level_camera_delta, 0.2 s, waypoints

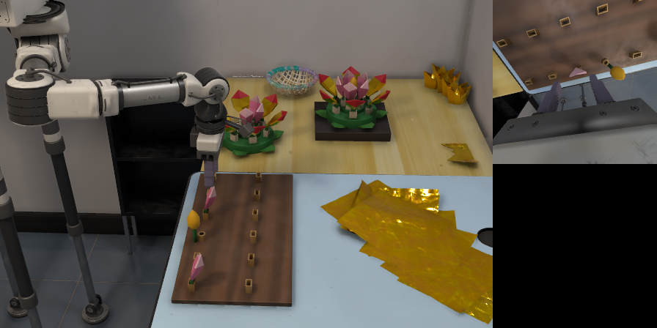R -103 806 1232, -5 100 0, -10 0 -99, 54. Base. Camera 942, -1 54 84, 100 3 0

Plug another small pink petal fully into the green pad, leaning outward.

R499508495500499500500 B500500500
